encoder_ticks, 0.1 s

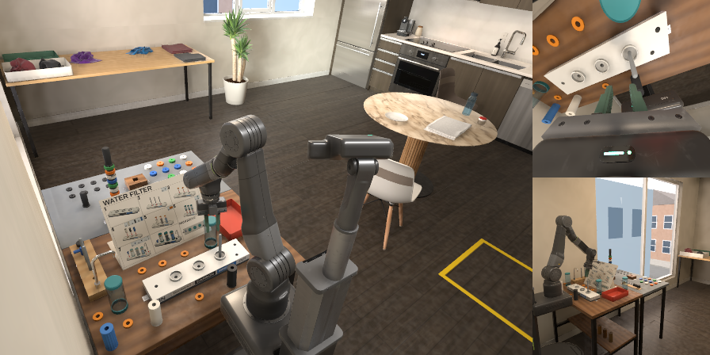R joints -13 27 103 8 63 25, 399 37 209, -24 7 -97, -29 -96 0, 30. Torso joints 479. Base. Camera -510 481 1141, 66 -50 -56, -55 -83 8
1904,2360,3221,2138,2760,2331,30,479,0,0,2048

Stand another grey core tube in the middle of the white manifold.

1817,2385,3138,2166,2806,2427,33,479,0,0,2048
